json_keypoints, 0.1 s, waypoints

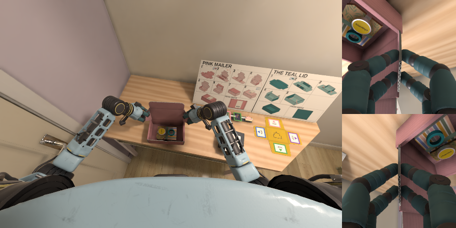R 454 -96 169, 37 33 -87, -67 74 0, 0, tips 19 -6 131, 19 7 131, -19 8 131, -19 -6 131. L 468 145 169, 33 -37 -87, 75 66 0, 0, tips 19 7 130, 19 -6 130, -19 -7 130, -19 6 131. Base. Head 0 60. Camera 119 1 775, 50 0 -87, 0 -100 0
{"right": {"points": [409.9, -135.5, 273.5, 460.6, -103.5, 169.0, 447.2, -88.6, 169.0], "thumb": [18.6, -5.8, 130.7], "index": [18.6, 7.3, 131.0], "middle": [-18.6, 7.6, 130.6], "ring": [-18.6, -5.7, 130.7]}, "left": {"points": [428.7, 188.9, 273.9, 475.3, 151.6, 169.3, 460.3, 138.4, 169.3], "thumb": [18.9, 7.5, 130.1], "index": [18.6, -5.9, 130.2], "middle": [-18.6, -7.0, 130.4], "ring": [-18.6, 6.3, 130.5]}, "base": [0.0, 0.0, 0.000], "head": [0.000, 1.046]}

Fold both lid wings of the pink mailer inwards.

{"right": {"points": [383.5, -69.8, 273.8, 443.9, -83.0, 170.4, 444.9, -62.8, 170.4], "thumb": [18.7, 8.4, 122.8], "index": [18.6, -15.3, 118.5], "middle": [-18.6, -13.3, 119.0], "ring": [-18.6, 15.4, 118.3]}, "left": {"points": [396.4, 126.5, 273.5, 457.0, 132.9, 169.7, 455.7, 113.0, 169.6], "thumb": [18.9, -5.6, 123.7], "index": [18.6, 14.0, 118.7], "middle": [-18.6, 13.2, 118.9], "ring": [-18.6, -13.8, 119.1]}, "base": [0.0, -0.1, 0.000], "head": [0.000, 1.041]}
